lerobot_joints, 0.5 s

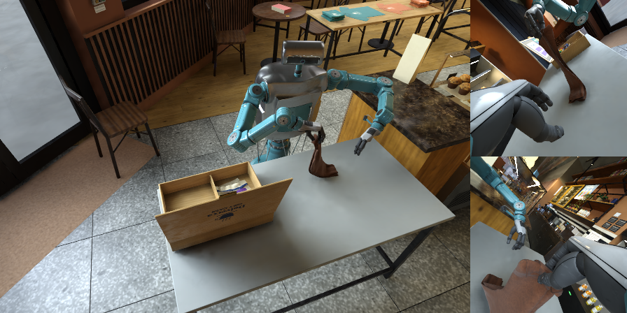R joints 72 38 -32 119 80 -71 3, 504 -71 267, 20 38 -91, 42 80 43, 2, tips 15 34 125, 17 52 126, 4 50 126. L joints 80 71 -73 113 109 -39 -35, 507 209 112, 14 -27 -95, -45 84 -31, 45, tips 15 -17 124, 21 -77 125, 4 -77 125. Torso joints 200. Base. Camera 1339 -750 1162, -68 21 -70, 31 95 -2
{"right_j1.pos": 72.4, "right_j2.pos": 37.6, "right_j3.pos": -32.4, "right_j4.pos": 119.2, "right_j5.pos": 79.7, "right_j6.pos": -71.2, "right_j7.pos": 3.1, "right_grip.pos": 3, "right_thumb_x.pos": 14.7, "right_thumb_y.pos": 33.7, "right_thumb_z.pos": 125.4, "right_index_x.pos": 16.7, "right_index_y.pos": 51.9, "right_index_z.pos": 125.7, "right_middle_x.pos": 3.8, "right_middle_y.pos": 50.5, "right_middle_z.pos": 125.6, "left_j1.pos": 79.9, "left_j2.pos": 71.3, "left_j3.pos": -72.6, "left_j4.pos": 113.3, "left_j5.pos": 109.5, "left_j6.pos": -38.9, "left_j7.pos": -34.8, "left_grip.pos": 47, "left_thumb_x.pos": 15.4, "left_thumb_y.pos": -16.9, "left_thumb_z.pos": 124.4, "left_index_x.pos": 21.1, "left_index_y.pos": -77.1, "left_index_z.pos": 125.2, "left_middle_x.pos": 4.1, "left_middle_y.pos": -76.6, "left_middle_z.pos": 125.3, "t1.pos": 200.0, "forward.pos": 0.0, "left.pos": 0.0, "turn_left.pos": 0.0}

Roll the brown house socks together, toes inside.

{"right_j1.pos": 73.1, "right_j2.pos": 45.5, "right_j3.pos": -23.7, "right_j4.pos": 120.2, "right_j5.pos": 89.3, "right_j6.pos": -72.5, "right_j7.pos": 2.2, "right_grip.pos": 0, "right_thumb_x.pos": 17.7, "right_thumb_y.pos": 59.7, "right_thumb_z.pos": 115.8, "right_index_x.pos": 19.6, "right_index_y.pos": 35.1, "right_index_z.pos": 118.8, "right_middle_x.pos": 4.6, "right_middle_y.pos": 42.4, "right_middle_z.pos": 121.3, "left_j1.pos": 80.0, "left_j2.pos": 71.4, "left_j3.pos": -72.5, "left_j4.pos": 113.4, "left_j5.pos": 109.4, "left_j6.pos": -39.0, "left_j7.pos": -34.7, "left_grip.pos": 47, "left_thumb_x.pos": 15.3, "left_thumb_y.pos": -17.1, "left_thumb_z.pos": 124.4, "left_index_x.pos": 21.2, "left_index_y.pos": -77.4, "left_index_z.pos": 125.4, "left_middle_x.pos": 3.9, "left_middle_y.pos": -76.6, "left_middle_z.pos": 125.0, "t1.pos": 199.5, "forward.pos": 0.0, "left.pos": 0.1, "turn_left.pos": 0.0}
